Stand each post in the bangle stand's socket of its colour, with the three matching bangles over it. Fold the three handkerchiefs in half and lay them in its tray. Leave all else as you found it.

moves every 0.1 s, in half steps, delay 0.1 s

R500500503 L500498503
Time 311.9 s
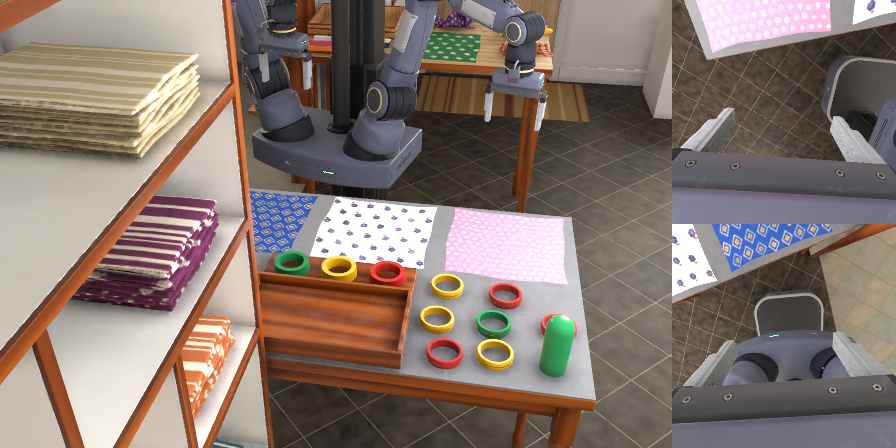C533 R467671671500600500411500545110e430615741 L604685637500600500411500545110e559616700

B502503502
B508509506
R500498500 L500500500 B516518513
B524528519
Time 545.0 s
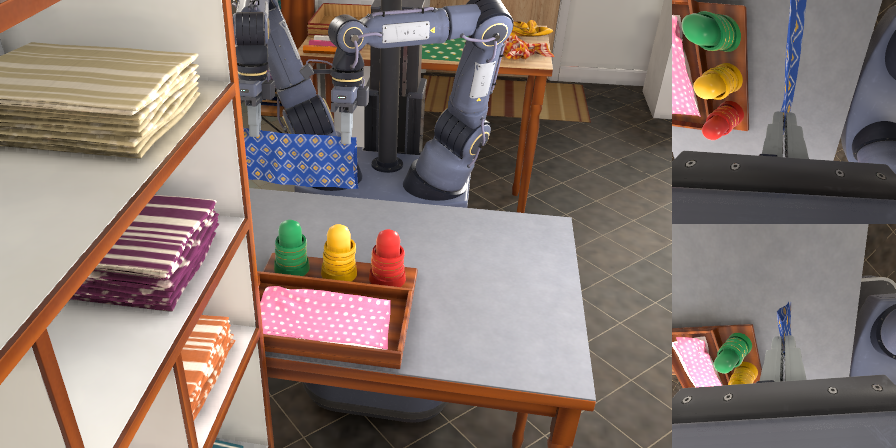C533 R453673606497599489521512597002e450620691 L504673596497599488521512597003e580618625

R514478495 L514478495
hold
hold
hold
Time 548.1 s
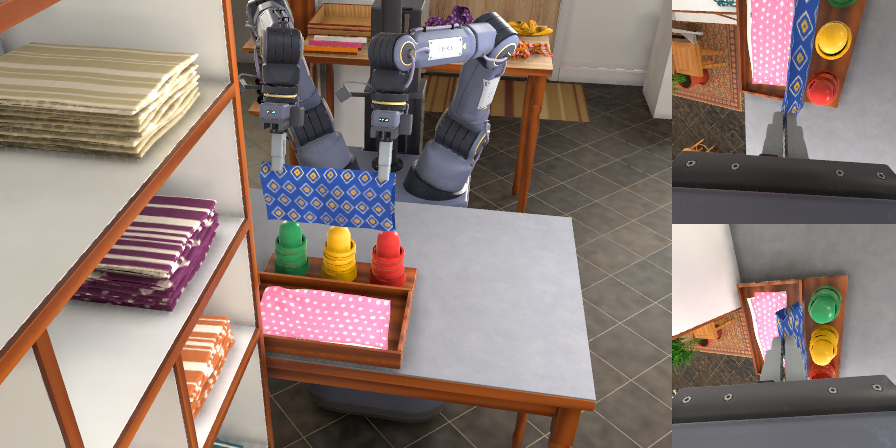C533 R469666550493594468520533592002e462620647 L520666539493594468519533592003e580624613

R493506429491500502500 L496506427491500502500
R493510429491500502500 L495510428491500502500
R492516431490500503500 L494516431490500500500
R490522435490500503500 L492522435488500501500
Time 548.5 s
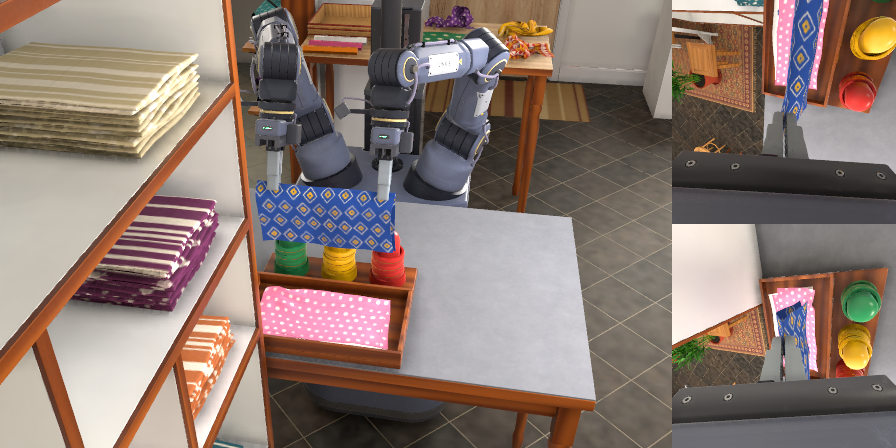C533 R468669534492592463520538590002e465625635 L519668523492592463519538590003e574630605

R488528439490500503500 L489528437490500503500
R489534440490500503500 L491534439490500503500
R487540441490500503500 L490540442488500501500
R487540444490500503500 L490540445488500501500
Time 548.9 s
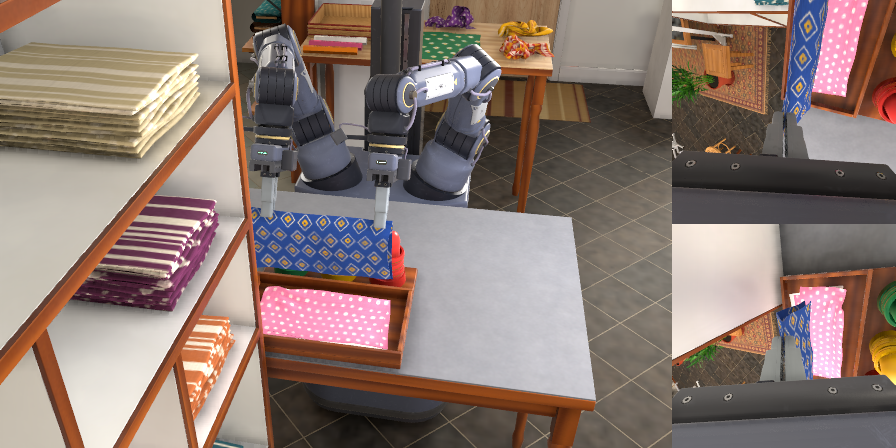C533 R465677519490589456519545587002e467633623 L516676508491589455519546587003e569637596

R487540447490500503500 L489540447490500503500
R489544453490500503500 L490544452491500502500
R491546462491500502500 L494546459491500502500
R492546473491500502500 L495546471491500502500
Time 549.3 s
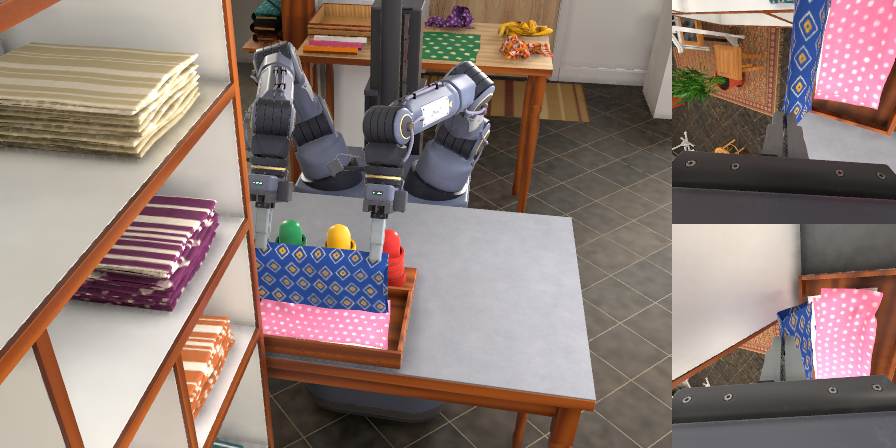C533 R463686508489586450518551584002e467639616 L514686497489586450518551584003e565644591

R495544484491500502500 L498544484491500502500
R498536494493500501500 L499538493
R499532498496500501500 L500532497496498501500
R499526498496500501500 L502528499496498501500e508508491
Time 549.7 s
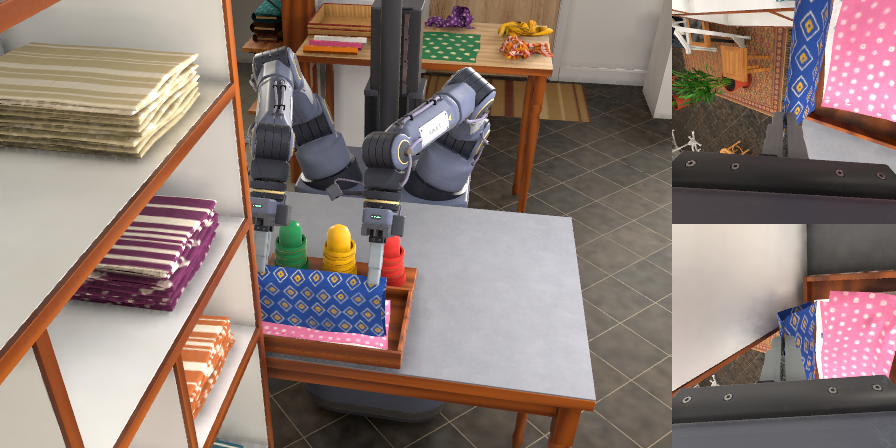C533 R462694505488584446517555582002e467640615 L513694494488584447517555582003e566645590

R499522498 L502520499496500501500
L501510502
L500502503
R498498504
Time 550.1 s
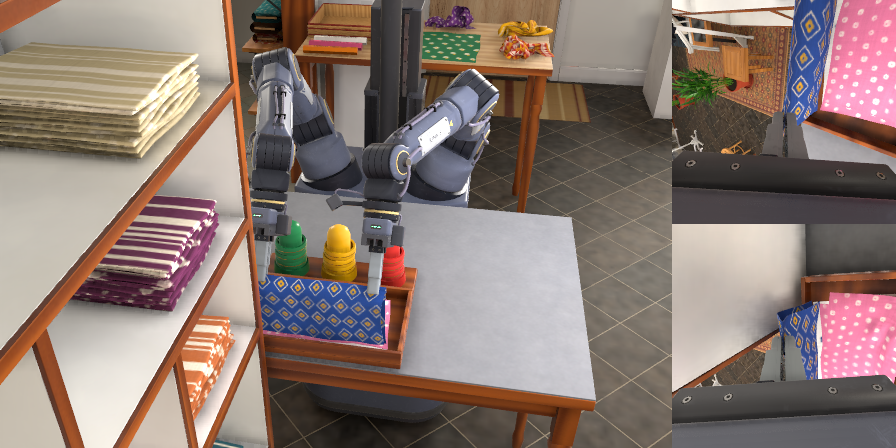C533 R462698504488583445517556581002e466640615 L513698494488583445517556581003e568646589

hold
hold
R501504507 L502504506502500499500
R503510513 L503512510
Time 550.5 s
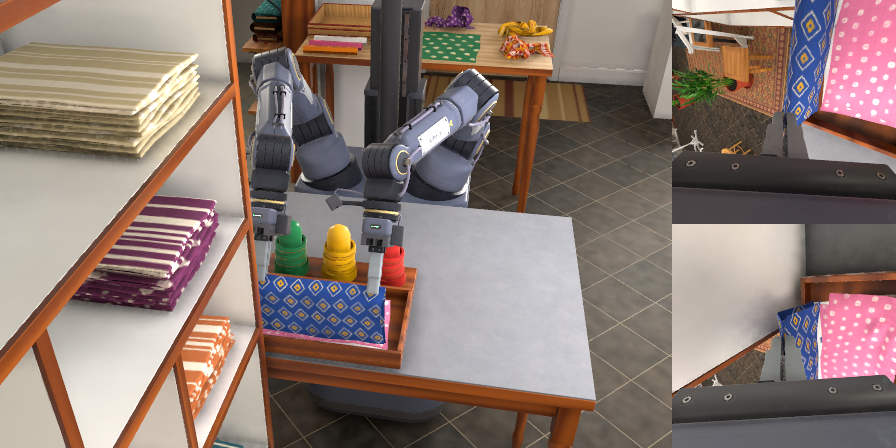C533 R462698505488583445517556581002e466640615 L513698494488583445517556581003e568646589

R504516518503502500500 L504516515502500499500
R504516518 L505516519504500499500
R506514521503500500500 L506516521
R506512524503500500500 L506514524
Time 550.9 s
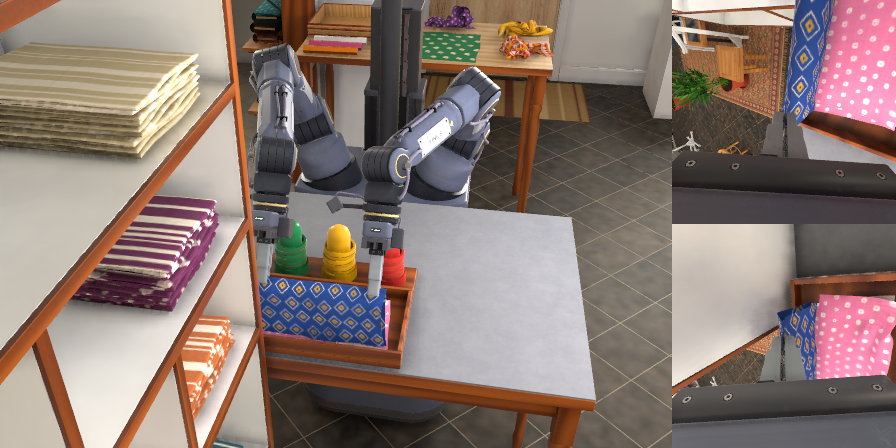C533 R463702508488584446518555582002e466639616 L514701497489584447518554582003e569645589

R505510526504500499500 L507510525502500499500
R504510525 L507508525503500498500
R506512524504500499500 L506512524504500499500
R506514524506500498500 L506512524506500498500
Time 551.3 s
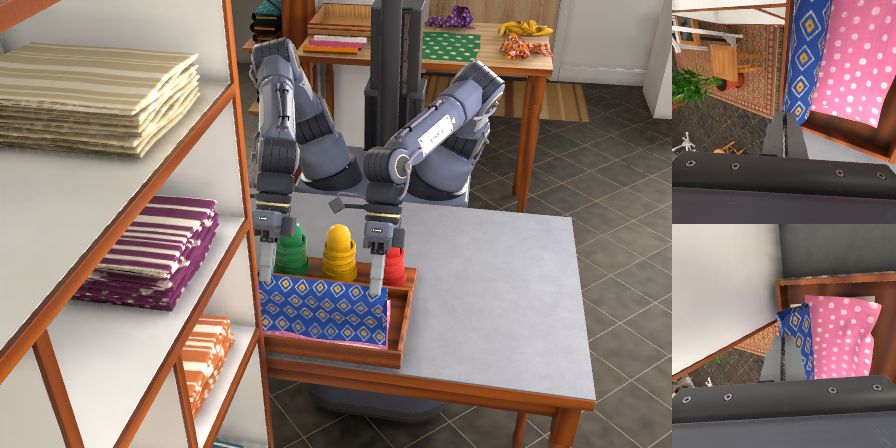C533 R464705513489585449518552583002e466636620 L515704502489585449518552583003e571642592

R504514522507500499500 L504514522507500499500
R502514522507500499500 L503516523509500498500
R503518523509500498500 L504518522509500498500
R504516522509500498500 L504516522509500498500
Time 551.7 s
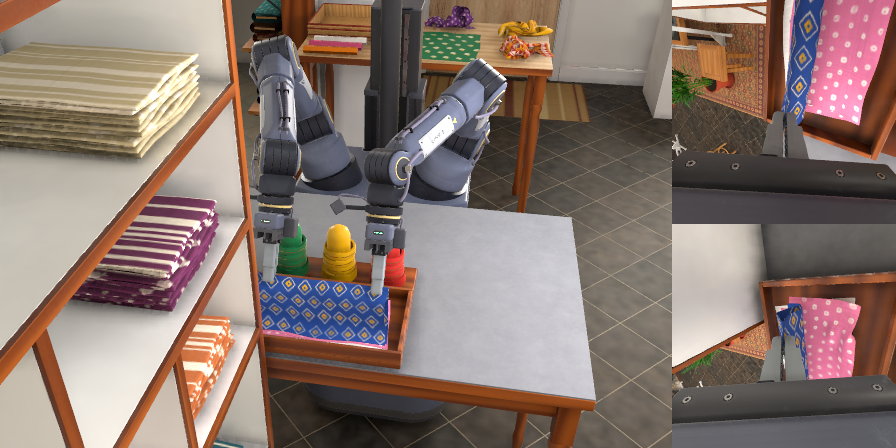C533 R465708517489588453518548586002e466635620 L516708506490588453519548586003e572641592

R504518522509500498500 L507516522509500498500
R506518524509500498500 L507518522509500498500
R504518522510500497500 L504518522510500497500
R503518520512500499500 L503518520512500496500
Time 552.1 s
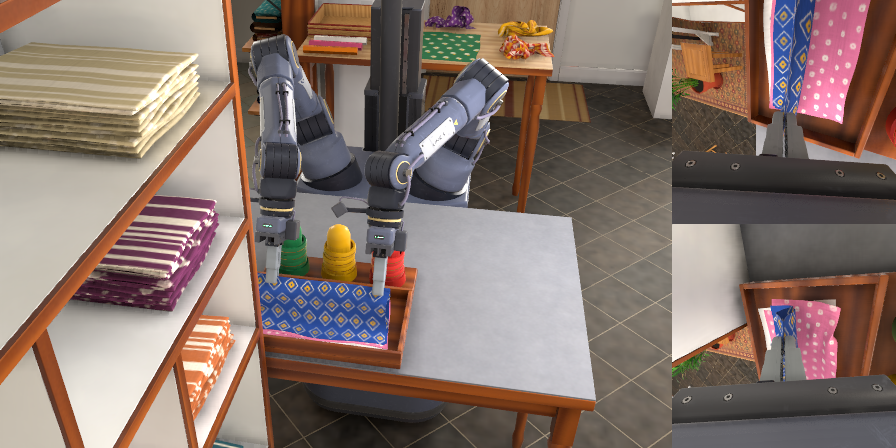C533 R466712521491591459519542589002e466635621 L517712510491591459519542589003e573641592

R503520520513500497500 L503518520512500496500
R506518521513500497500 L505518519512500499500
R504518522513500497500 L506518521513500497500
R505518519513500497500 L506518521513500497500
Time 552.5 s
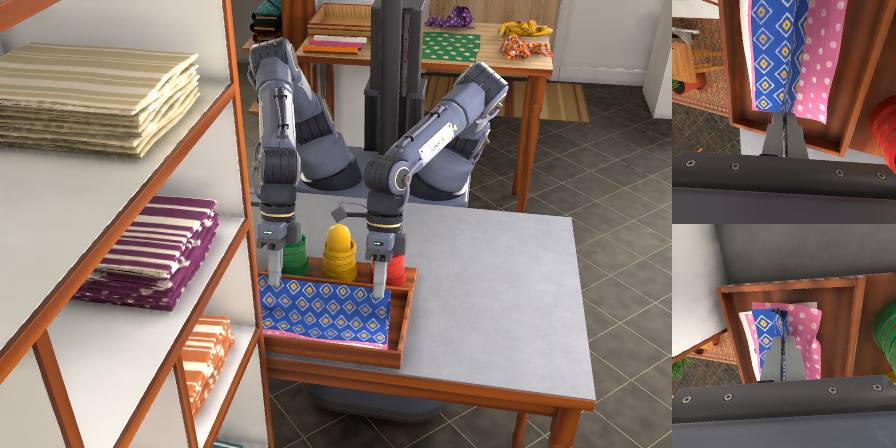C533 R467717526493595468520532593002e465637619 L518716514493595468520532592003e573643590

R503516520513500497500 L503518520513500497500
R503516520513500497500 L505518519513500497500
R504516518513502497500 L505514519513500497500
R504514518513502497500 L504512518513498497500
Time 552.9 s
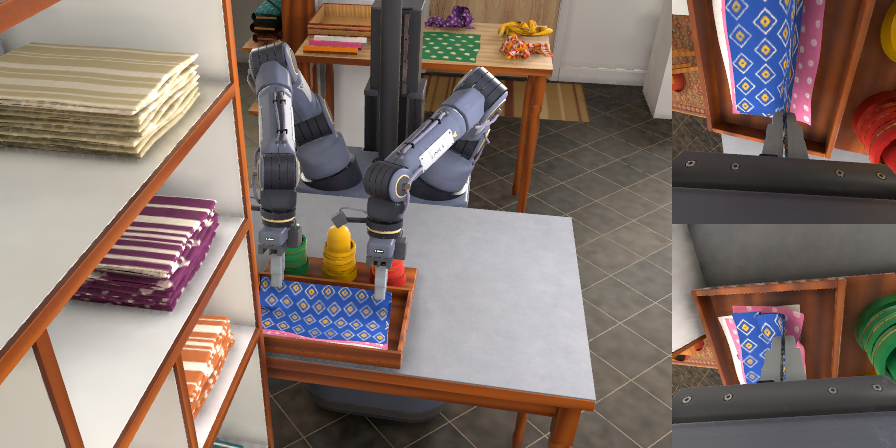C533 R467720529495597476520524595002e465638618 L518720518495597476521524595003e572645589

R504510518513500497500 L502512516513498497500
R502510516512500499500 L504510515512500496500
R503508513509500498500 L505508514510502497500
R503504510507500499500 L503504510507500499500
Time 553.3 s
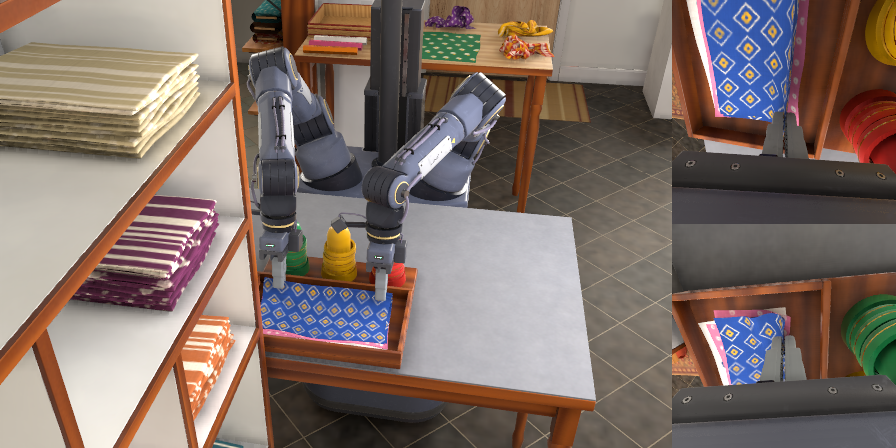C533 R468723532496599485521515597002e465640616 L519722521497599486521515597003e571647587

R501500507504500499500 L501502507504500499500
L501500504
hold
hold
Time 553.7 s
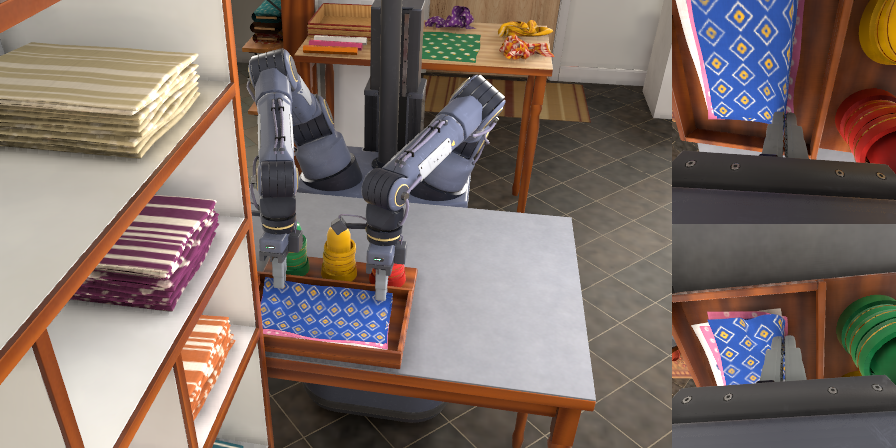C533 R468723533497599488521512597002e465641615 L519723522497599488521512597003e571648587

R501498502500500500524 L501498502500500500524
hold
hold
hold
hold
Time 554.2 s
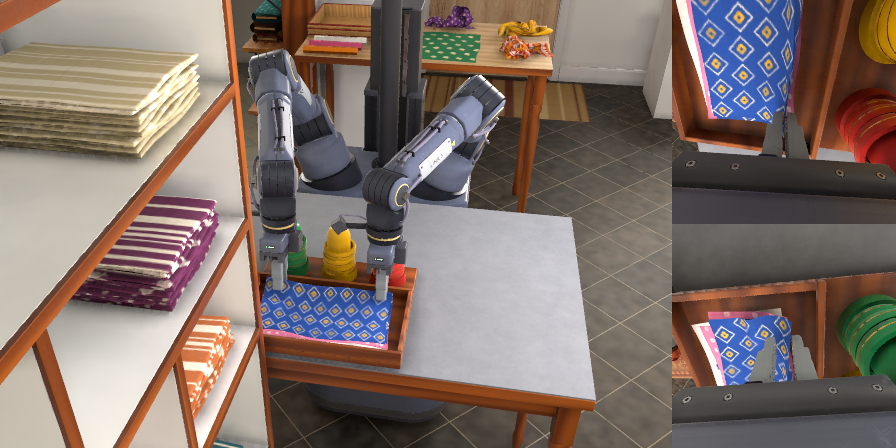C533 R468723533497599488521512597024e465641615 L519723522497599489521512597011e571648587

hold
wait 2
R501496504502500499500 L501496504502500499500
R502494506504500499500 L502492506504500499500
R502490509509498498500 L502488509507500499500
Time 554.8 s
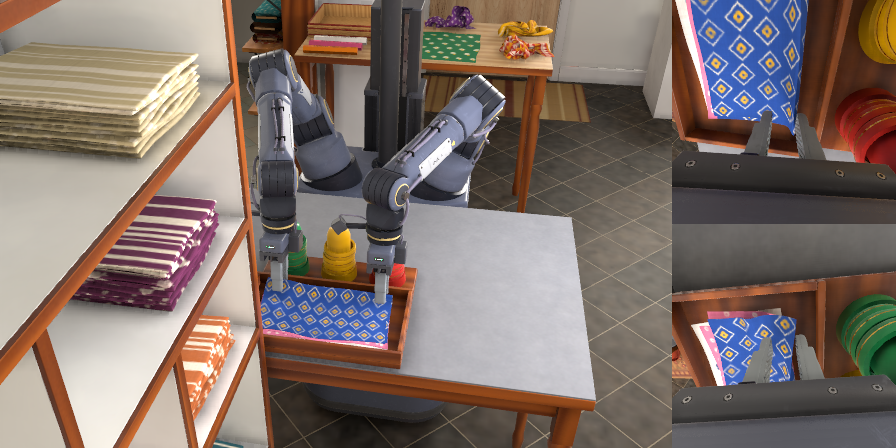C533 R468723533497599488521512597026e465641615 L519723522498599489521511597027e571648587

R502486509510498497500 L501486512509498498500
R501478512509500498500 L501478512509498498500
R501468512509500498500 L500466510509500498500
R502458509 L502456509
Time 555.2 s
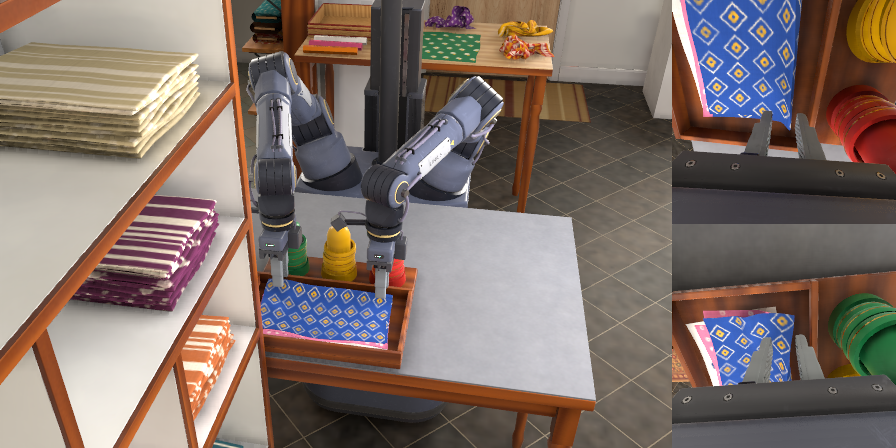C533 R468720534499600495521505598026e465642614 L519720524499600495520505598027e570649586

R501454507 L502454509
R501450507498500501500 L503452508497500500500
R502452506496500501500 L502454506496500501500
R502452506491500502500 L501452504491500502500
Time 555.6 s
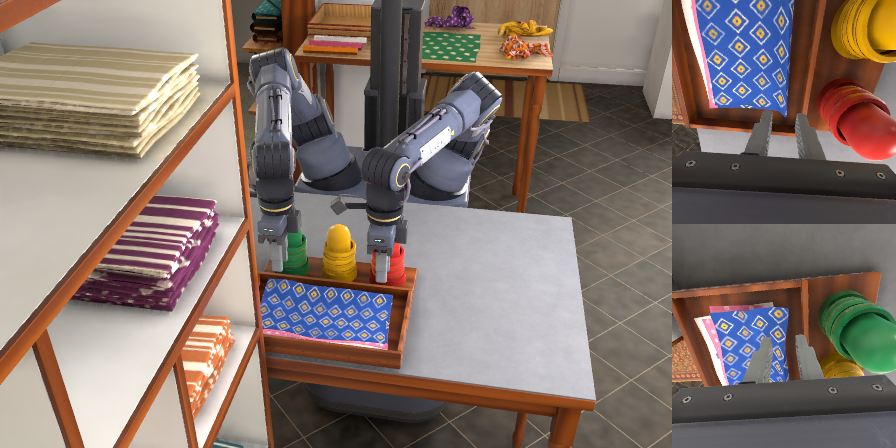C533 R469711536499600497521503598026e465640615 L520711525499600496521504598027e569646588

R502452506491500502500 L501452507491500502500
R502452506491500502500 L501452507491500502500
R501454504491500502500 L501454504491500502500
R501452504491500502500 L501452504491500502500
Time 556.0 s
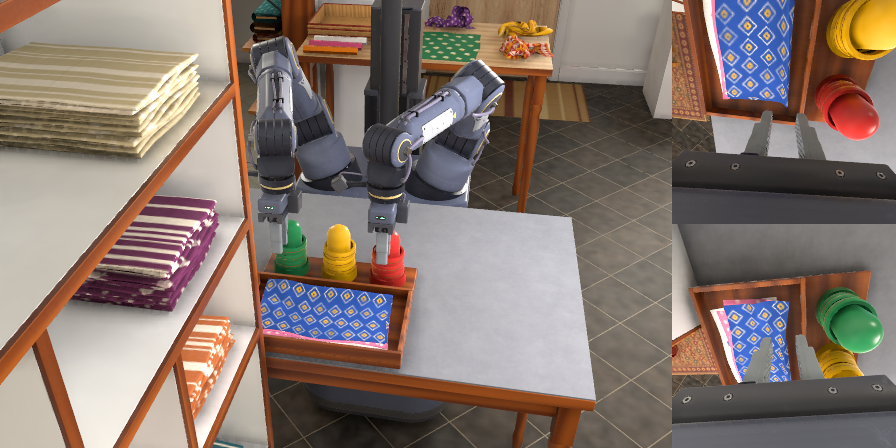C533 R469701537498600491521509597026e466635620 L520701526498600491521510597027e571641592

R502454506491500502500 L502456506491500502500
R502462506491500502500 L502462506491500502500
R501468504494500502500 L502468503
R500480503 L501480502496500501500
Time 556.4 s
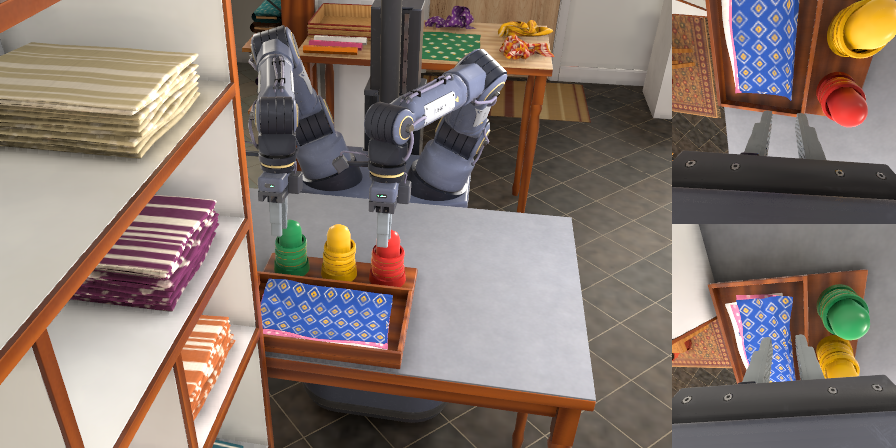C533 R469692537497599484520516597026e466631625 L520692527497599484521516597027e572637596

hold
L500498503
hold
hold
hold
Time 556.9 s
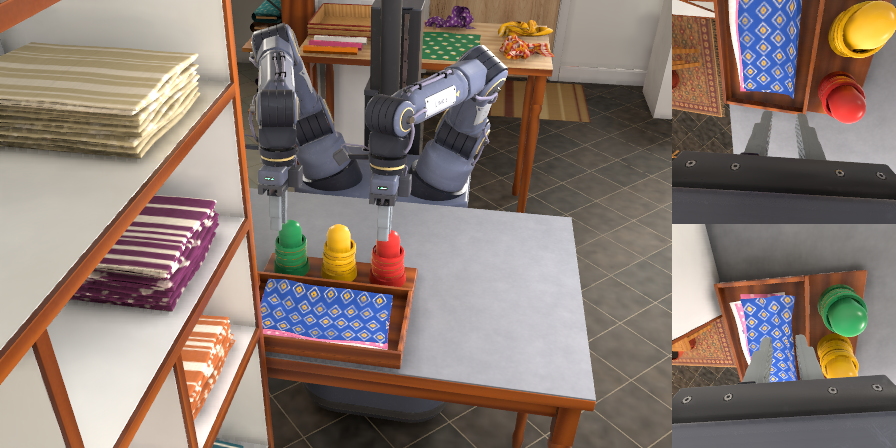C533 R469690537496599484520517596026e466631626 L520689527496598482520518596027e573636597

R505502496497500500500 L516494508503494500540
R511508491 L532490515507488502540
R516512488 L549486520510482503540
R519514485 L557484524512480503540
R521516481498500501500 L565480531512476503540
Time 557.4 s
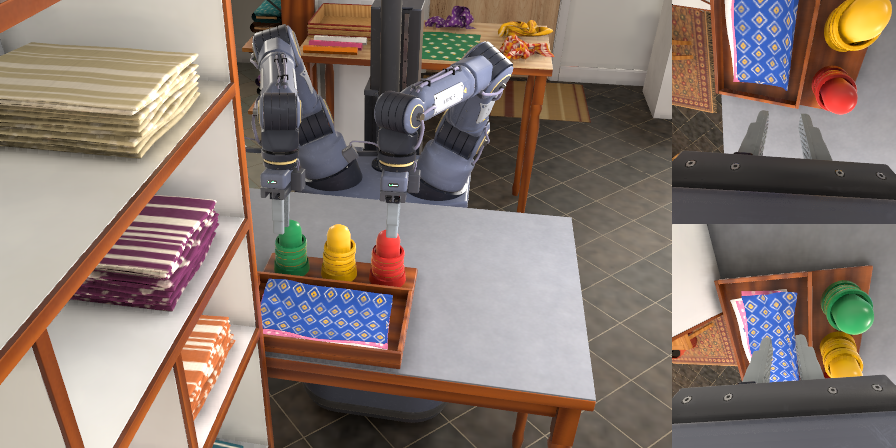C533 R471691536496598482520518596026e467632624 L526688529496599486513514598042e576634599

R522516480 L570478534512474503540
R526518478497500500500 L571478539512472503540
R526522475497500500500 L570482542511472501500
R526526475 L567484547510472500500
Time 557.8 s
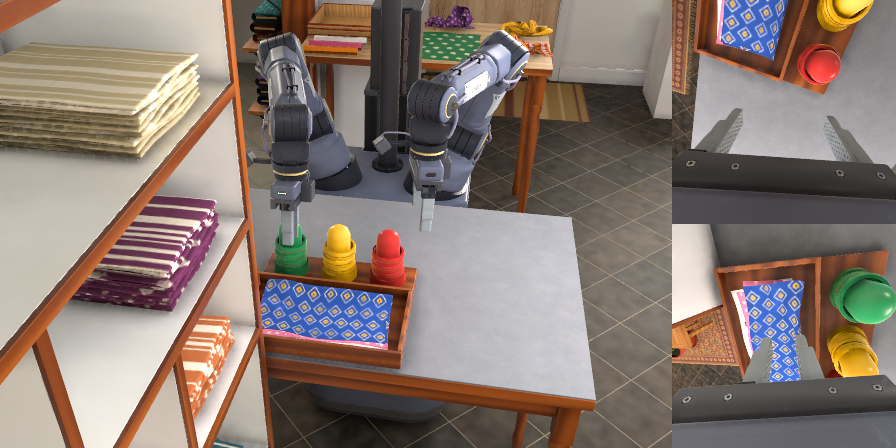C533 R476695531496598482520519596026e470635620 L540684535496600494494505600099e586630604

R526528475497502500500 L562484551507472499500
R524530476 L560486555504472499500
R522532480 L558488559504474499500
R519536482500500500500 L557490560503474498500
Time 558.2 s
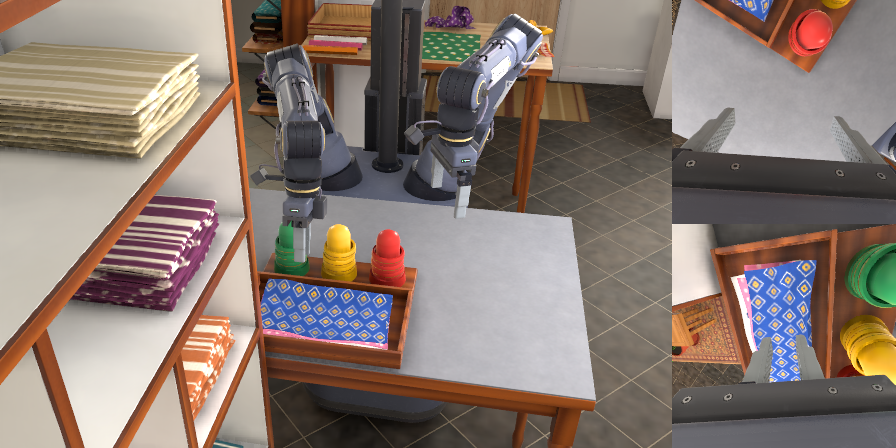C533 R481701525496598480521520596026e473640615 L554681546496600499473500596110e594625615

R516540485 L556490563502472499500
R514540489503500500500 L556490563500472497500
R512540493 L556490563502474496500
R508538494502500499500 L555490561503474498500
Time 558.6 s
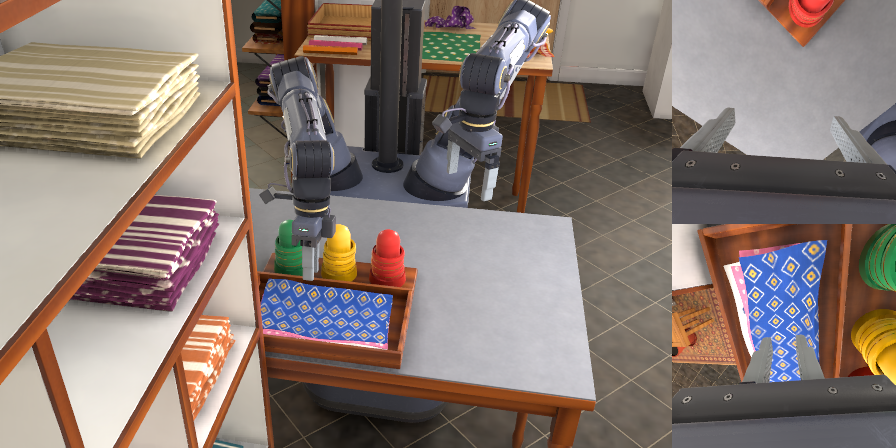C533 R485711521496598482521518596026e477646609 L567679560498600499453500588110e602619633

R506534495502500499500 L551490556502474499500
R506528495 L548490552500476497500
R506526498502498499500 L542492548500480497500
R504520499502500499500 L534494540502484499500
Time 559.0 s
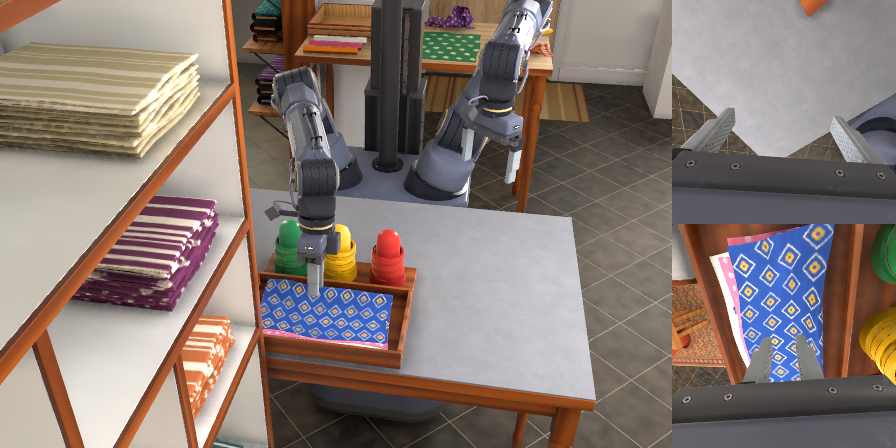C533 R487717520496598483521517596026e477649607 L577678570499600499439500579110e605618643

R502516499 L526494530502488499500
R502510499500500500500 L514496517502492499500
hold
hold
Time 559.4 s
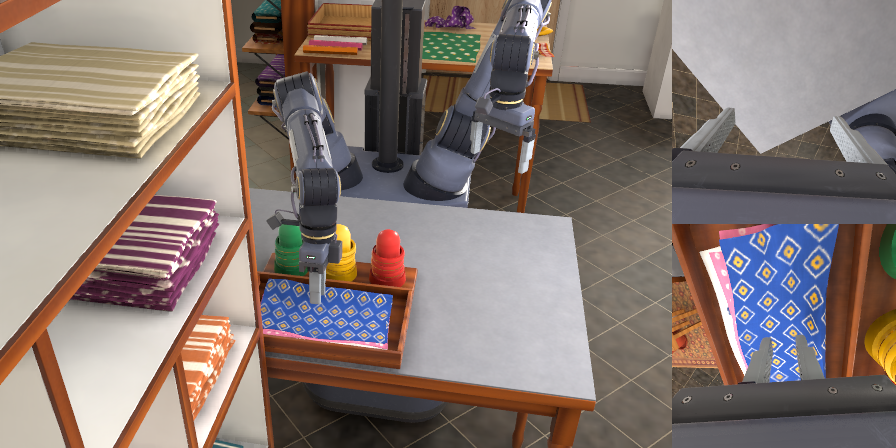C533 R488721519497599484521516596026e478651605 L583677576500600500432500573110e607618650

L500498503
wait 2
L497498502
R497496502
hold
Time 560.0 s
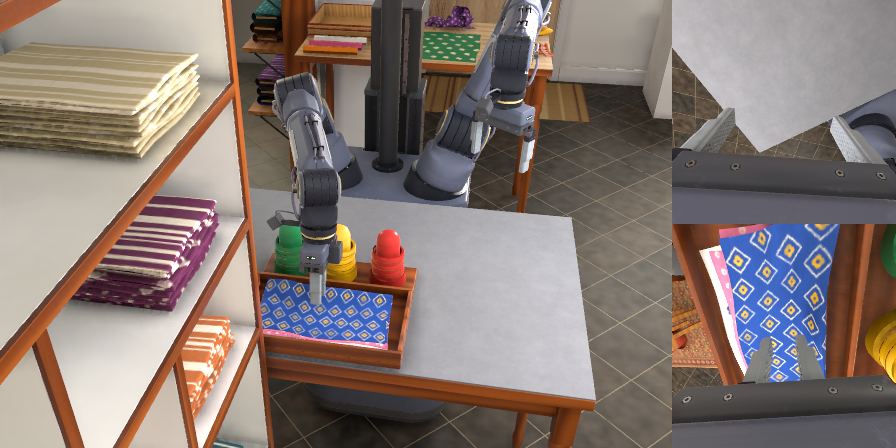C533 R488721519497599484521516596026e478651605 L583677576500600500431500573110e607618650

hold
hold
R499500506502500499500
R500502510503500500500
R501504512504500499500
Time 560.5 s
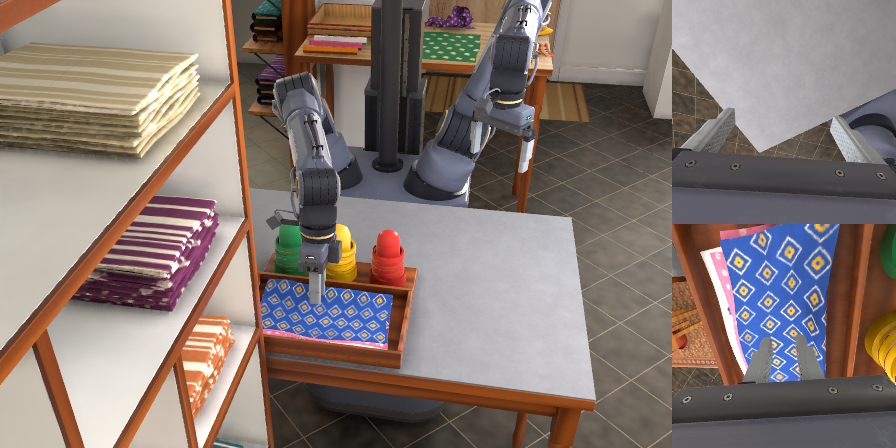C533 R487721519497599484521516596026e478651605 L583677576500600500432500573110e607618650

R503504513504500499500
R501504514504500499500
R502504516504500499500
R501504514504500499500
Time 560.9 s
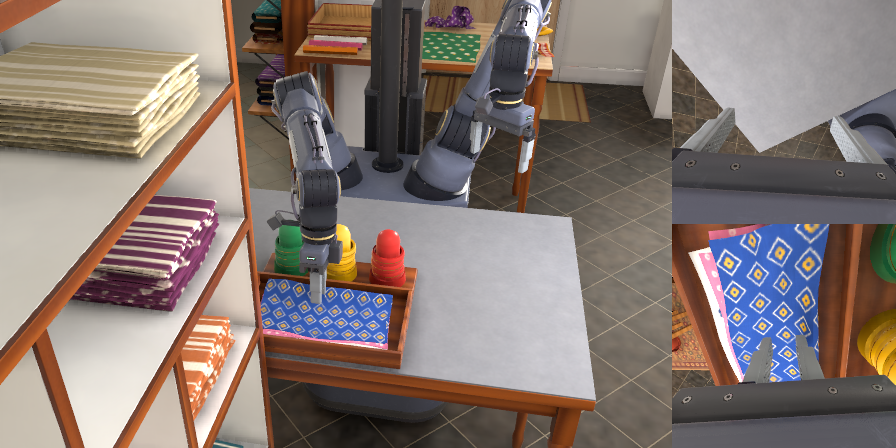C533 R488722522497599487521513597026e478651606 L583677576500600500432500573110e607618650

R503504513504500499500e492504496
R503504513504500499500
R501504514504500499500
R501504514504500499500
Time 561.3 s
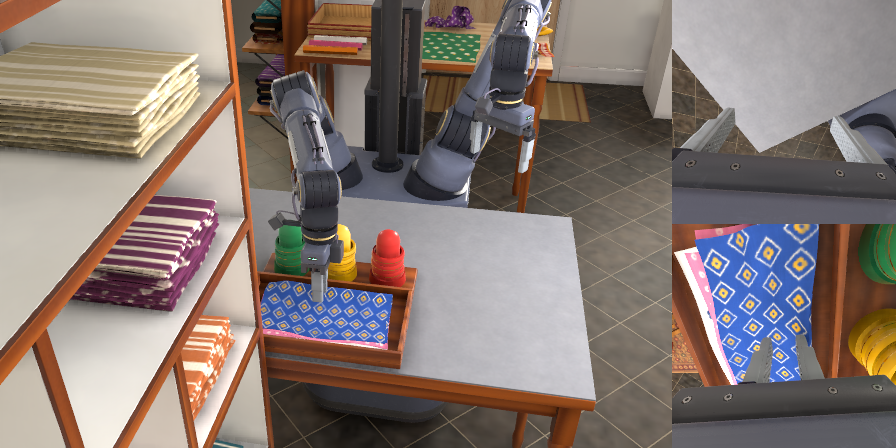C533 R489723524498600491521509597026e476651606 L583677576500600500432500573110e607618650

R501504512504500499500
R501506512504500499500
R501508512504500499500
R500508510
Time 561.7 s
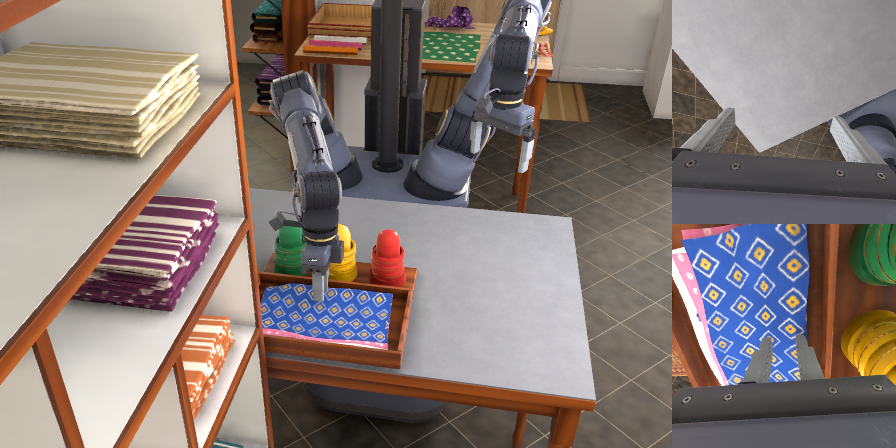C533 R489725526498600494521506598026e476651606 L583677576500600500432500573110e607618650

R499508506502500499500
R499508506502500499500
R499510506
R501506504502500499500
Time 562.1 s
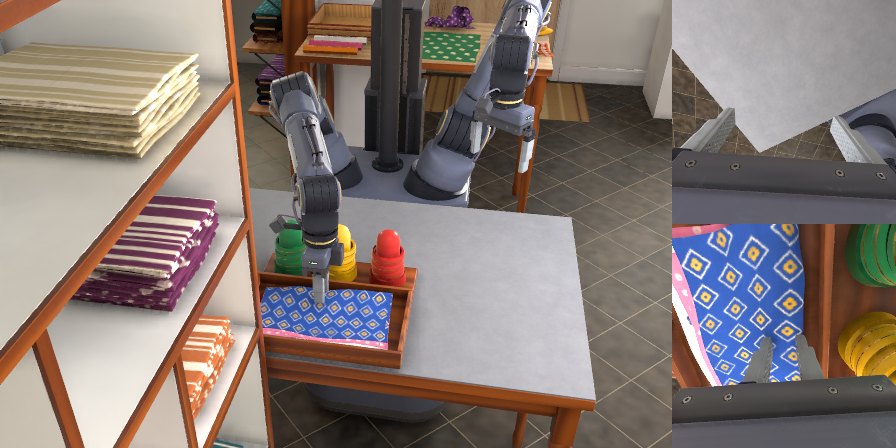C533 R489727528499600496521504598026e476651605 L583677576500600500432500573110e607618650

R500502503
hold
hold
R498488501
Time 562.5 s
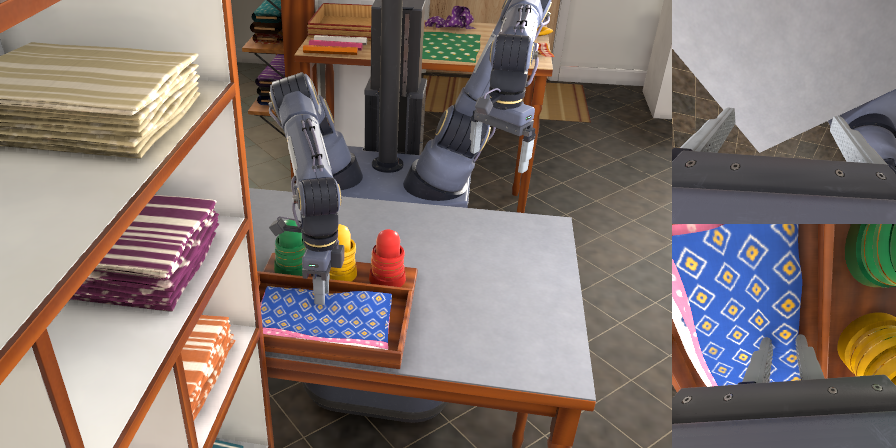C533 R489728528500600497521503598026e476652605 L583677576500600500432500573110e607618650

R498476501
R500462503498500501500
R500454503
R498444501498500501500
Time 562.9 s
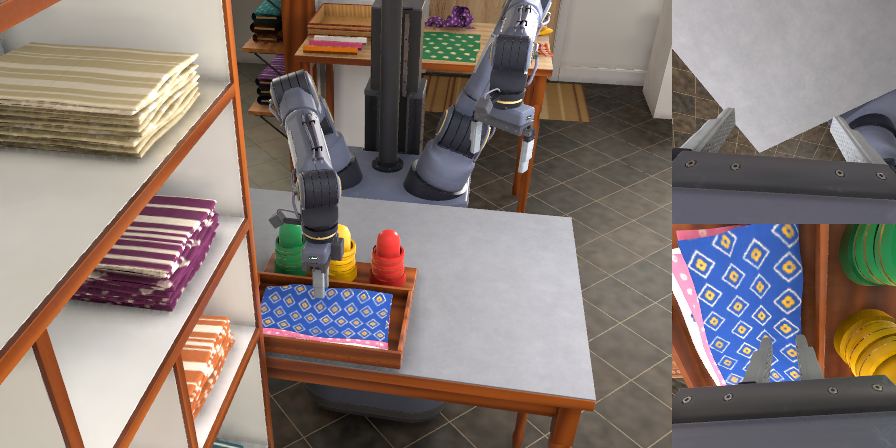C533 R489722528499600496521504598026e476650606 L583677576500600500432500573110e607618650

R497436502497500500540
R492430509496500501540
R485430514496500501540
R478434517494498502540
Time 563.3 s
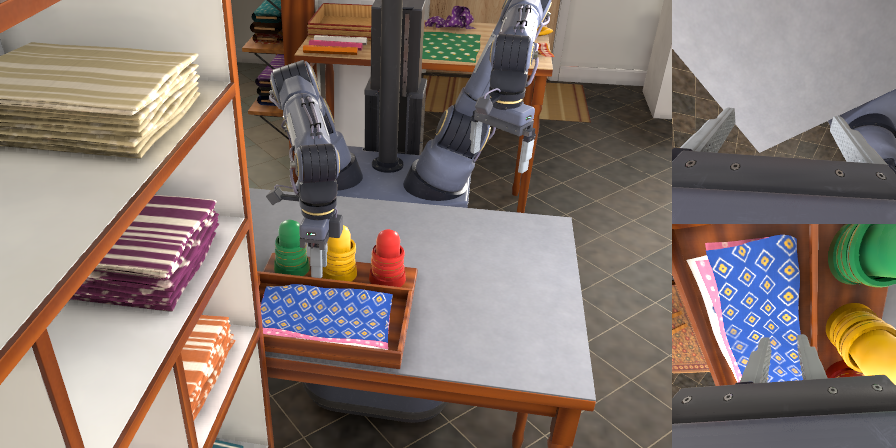C533 R488707529498600494521506598044e476645610 L583677576500600500432500573110e607618650

R475436520493498501540
R473436524493500501540
R471440525494500502540
R468442530494500502540
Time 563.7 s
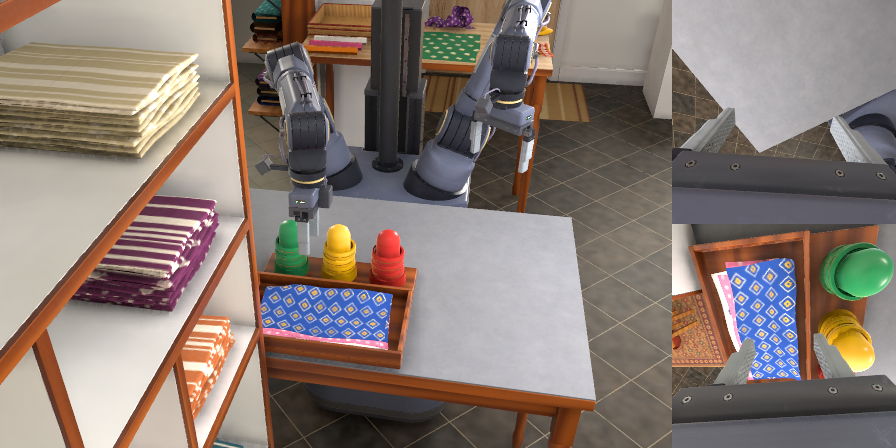C533 R483696533498599489521511597074e473638616 L583677576500600500432500573110e607618650

R464448535496500501528
R464456541
R463464544
R468472543
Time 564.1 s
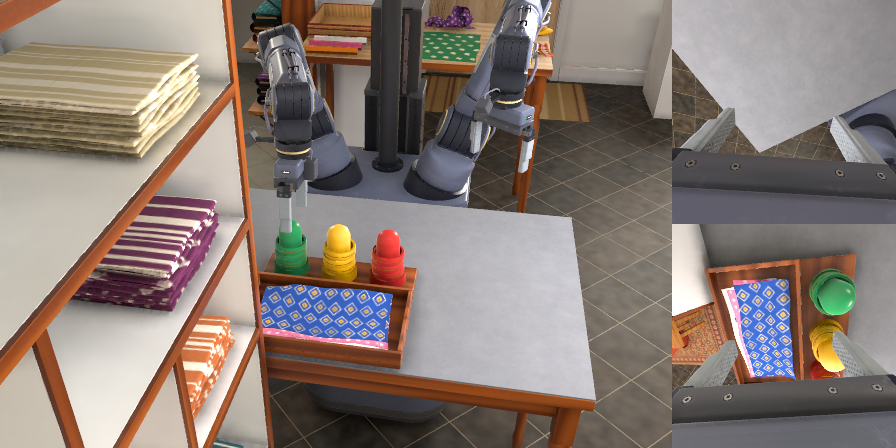C533 R476686540497599486520514597110e469631625 L583677576500600500432500573110e607618650

R473478536
R484486522
hold
hold
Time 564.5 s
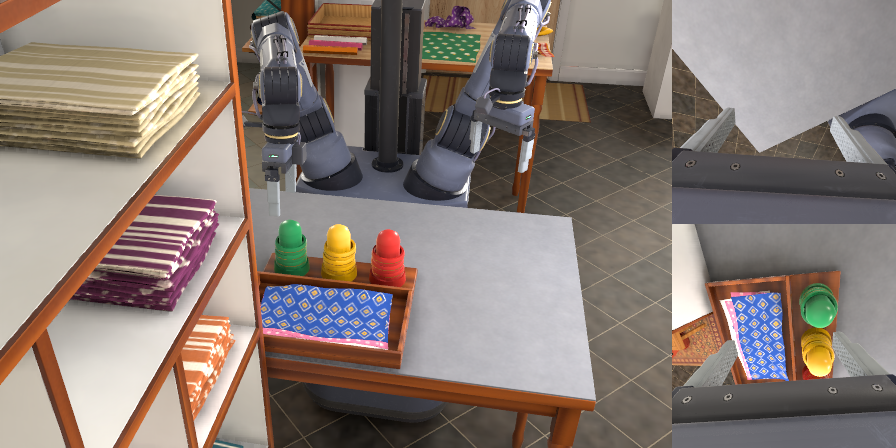C533 R471682546497599486520514597110e465627632 L583677576500600500432500573110e607618650

R501500502
R501498504
R500496520500496500500
R499494538501490502500
R497492555503484500500
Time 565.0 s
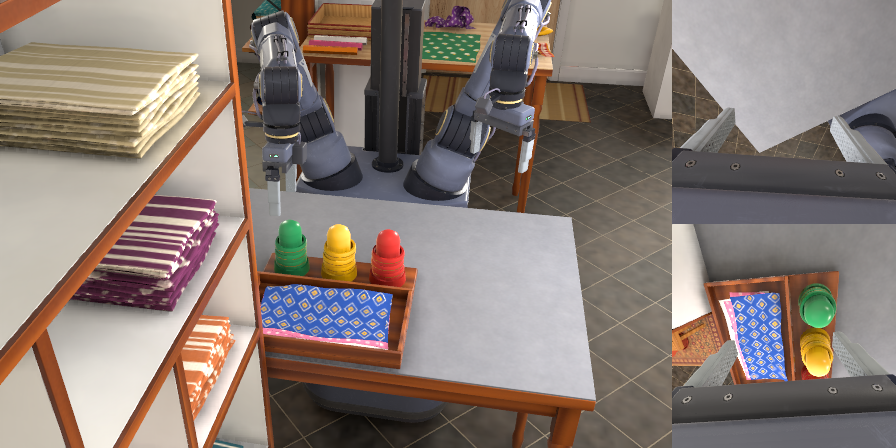C533 R471682547497599487519513597110e465626633 L583677576500600500432500573110e607618650

R496490566504480499500
R496490576506478501500
R496488586506476501500
R498488588506476501500
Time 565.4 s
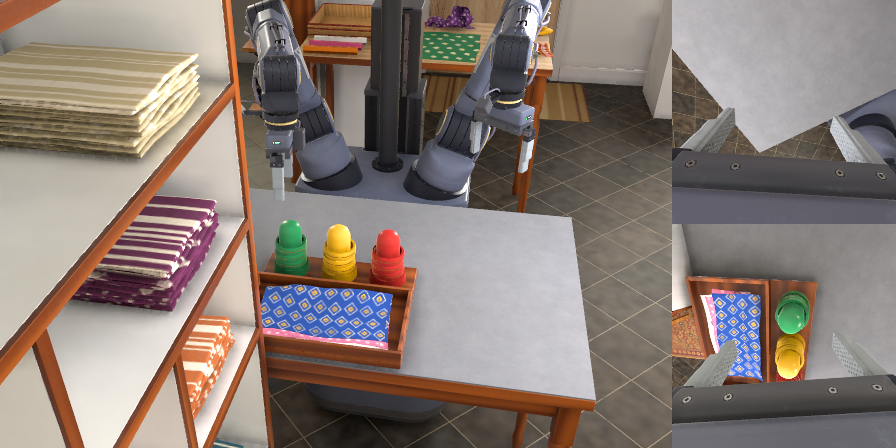C533 R471680560498599489506511599110e461621644 L583677576500600501432500573110e607618650

R496488592507474499500
R496488589508474501500
R494488591508474501500
R496488589506476501500
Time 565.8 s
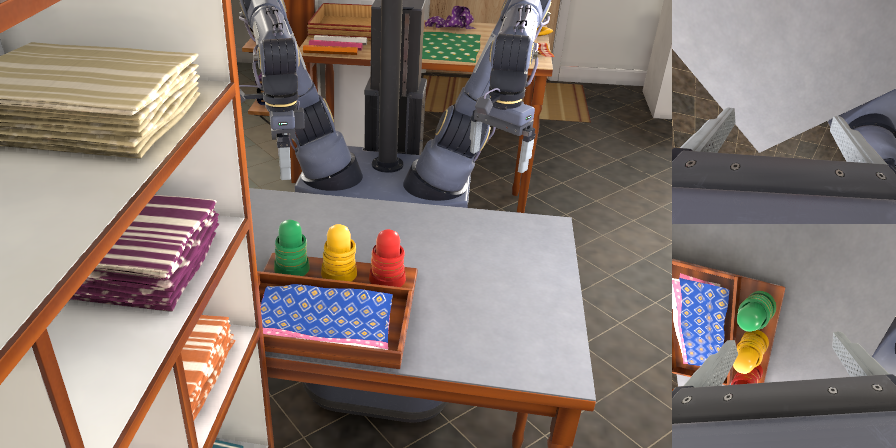C533 R470678579500600493487507599110e457617660 L583677576500600500432500573110e607618650

R496488586506476501500
R497488578506478501500
R497490568506480501500
R497494555506484501500
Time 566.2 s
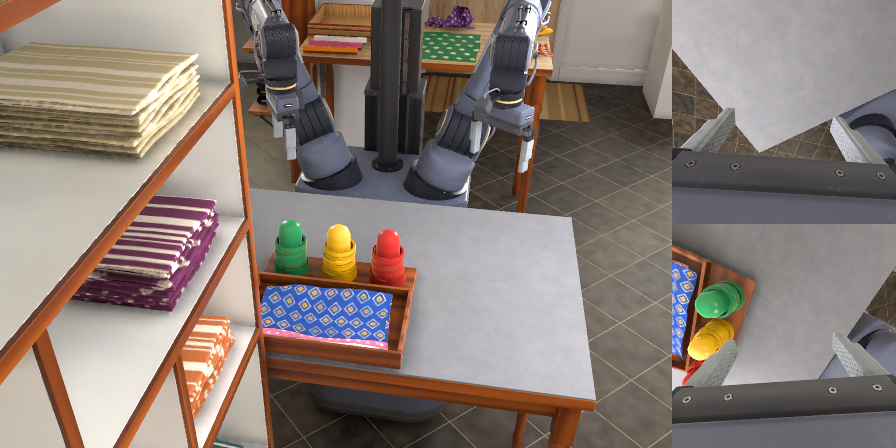C533 R470676598500600497468503595110e452617677 L583677576500600500432500573110e607618650

R499494541504488499500
R500496526503494500500
hold
hold
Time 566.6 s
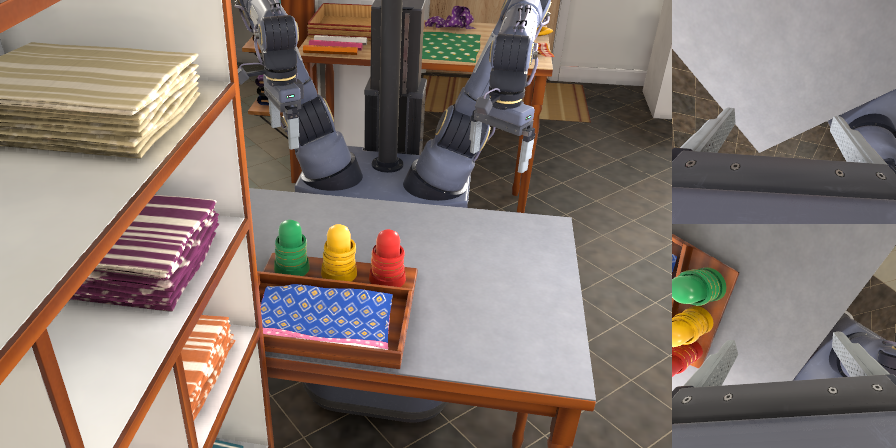C533 R469675605500600499461501592110e451618682 L583677576500600500432500573110e607618650

hold
hold
hold
hold
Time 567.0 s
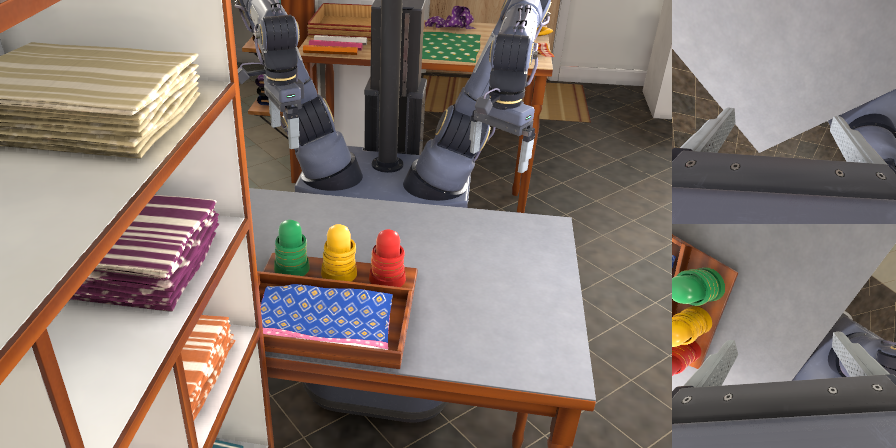C533 R469675605500600500462500592110e451618682 L583677576500600500432500573110e607618650

hold
hold
hold
hold
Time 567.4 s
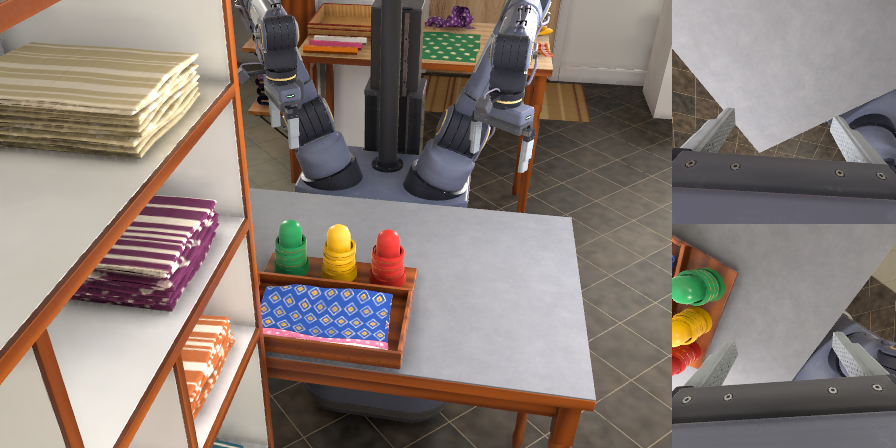C533 R469675605500600500462500592110e451618682 L583677576500600500432500573110e607618650

hold
hold
hold
hold
